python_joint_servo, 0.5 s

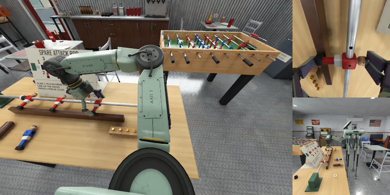R joints 1 112 -92 100 -65 101 6, 542 317 58, -4 -29 -96, 100 1 -4, 114. Torso joints 605. Base. Camera 235 8 493, 67 7 -74, 10 -99 0
arm.servo_j([0.023, 1.952, -1.611, 1.739, -1.126, 1.758, 0.103])
arm.gripper.move(0.114)
torso.move(0.605)
base.move(0.000, 0.000, 0.000)

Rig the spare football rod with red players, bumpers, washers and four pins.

arm.servo_j([-0.073, 1.949, -1.640, 1.659, -1.154, 1.759, 0.121])
arm.gripper.move(0.100)
